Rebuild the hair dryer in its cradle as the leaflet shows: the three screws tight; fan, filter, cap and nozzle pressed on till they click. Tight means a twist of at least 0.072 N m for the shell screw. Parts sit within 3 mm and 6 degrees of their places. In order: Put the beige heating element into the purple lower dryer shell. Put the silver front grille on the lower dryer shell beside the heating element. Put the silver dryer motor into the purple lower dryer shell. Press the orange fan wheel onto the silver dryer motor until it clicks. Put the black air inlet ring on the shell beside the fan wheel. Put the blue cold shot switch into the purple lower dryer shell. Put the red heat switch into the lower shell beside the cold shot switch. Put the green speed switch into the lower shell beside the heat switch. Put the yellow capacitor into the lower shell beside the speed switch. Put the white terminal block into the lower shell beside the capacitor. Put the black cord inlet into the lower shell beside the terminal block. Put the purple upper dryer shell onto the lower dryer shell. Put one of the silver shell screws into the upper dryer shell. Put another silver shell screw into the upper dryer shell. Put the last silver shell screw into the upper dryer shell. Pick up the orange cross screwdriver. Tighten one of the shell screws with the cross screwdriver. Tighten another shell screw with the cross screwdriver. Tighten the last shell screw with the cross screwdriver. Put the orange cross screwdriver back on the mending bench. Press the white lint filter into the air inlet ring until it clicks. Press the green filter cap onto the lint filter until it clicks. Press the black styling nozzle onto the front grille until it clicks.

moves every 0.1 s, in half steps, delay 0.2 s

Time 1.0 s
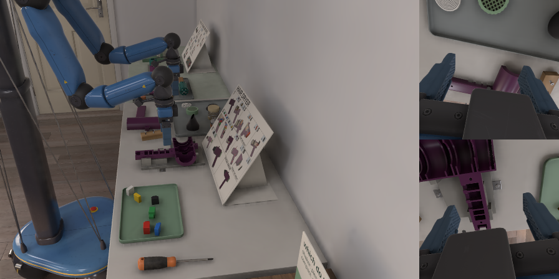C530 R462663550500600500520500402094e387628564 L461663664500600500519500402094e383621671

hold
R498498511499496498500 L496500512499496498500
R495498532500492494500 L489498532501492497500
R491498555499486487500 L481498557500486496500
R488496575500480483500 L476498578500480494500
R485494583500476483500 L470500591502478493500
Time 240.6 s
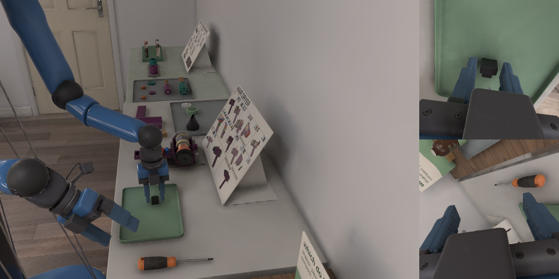C530 R453645406568572510428565524094e347620441 L458691495500600500403500477036e388613530

hold
hold
hold
hold
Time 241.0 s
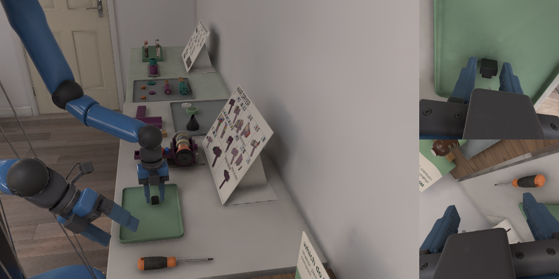C530 R453645406568572510428565524094e347620441 L458691495500600500403500477036e388613530

hold
hold
hold
hold
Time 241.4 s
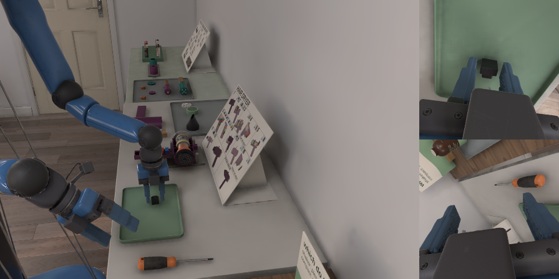C530 R453645406568572510428565524094e347620441 L458691495500600500403500477036e388613530

hold
hold
hold
hold
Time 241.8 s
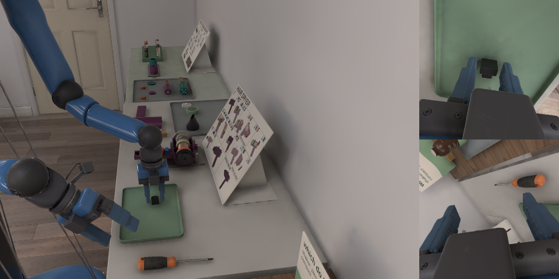C530 R453645406568572510428565524094e347620441 L458691495500600500403500477036e388613530

hold
hold
hold
hold
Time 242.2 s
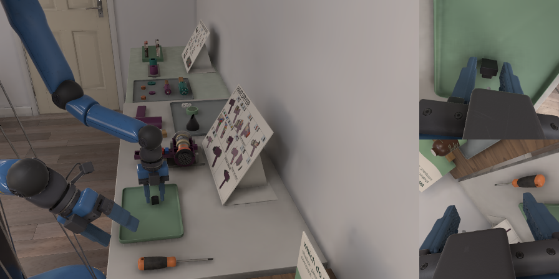C530 R453645406568572510428565524094e347620441 L458691495500600500403500477036e388613530

L500500500500500500464
hold
hold
hold
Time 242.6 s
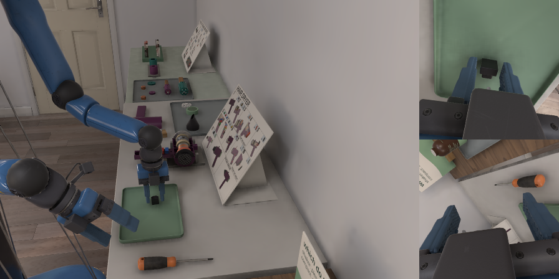C530 R453645406568572510428565524094e347620441 L458691495500600500403500477036e388613530

hold
hold
L498488501
L499468503
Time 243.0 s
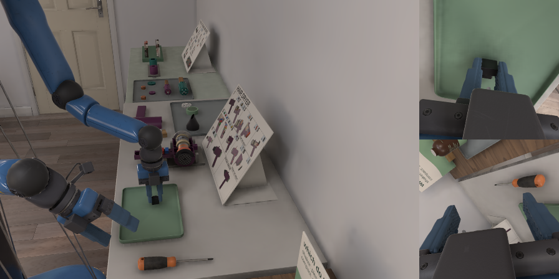C530 R453645406568572510428565524094e347620441 L458691495500600500403500477023e388613530

L494450513500492500500
L488438535500476500500
L478438560501458502500
L469448582501444502500
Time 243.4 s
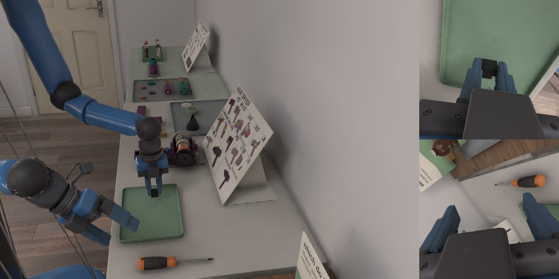C530 R453645406568572510428565524094e347620441 L457681498501600500405501469023e384615533

L466462596501434502500
L464474602501430502500
L464482602501428502500
L463486604501428502500
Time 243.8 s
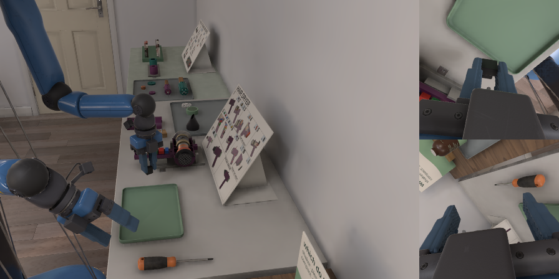C530 R453645406569572510428565524094e347620441 L450672518500600499430500429023e373619541

L463490604503428501500
L463492604503426501500
L464498602502430499500
L467514592500436500500
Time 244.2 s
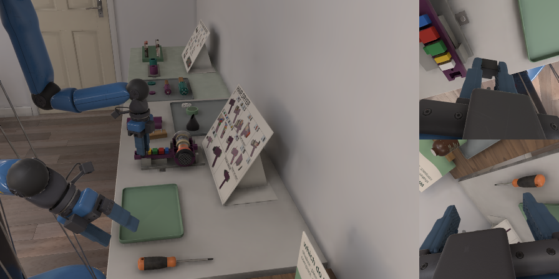C530 R453645406569572510428565524094e347620441 L442669540500600500477500403023e362620545

L475528569501450502500
L488538535503476501500
L497534510
L500518500
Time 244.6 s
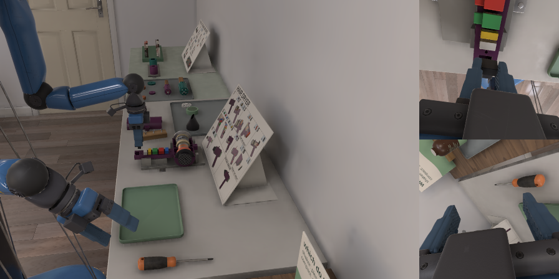C530 R453644406569572510428565524094e347620441 L436674555500600500512500401023e357620546

hold
L498500501500498500500
hold
hold
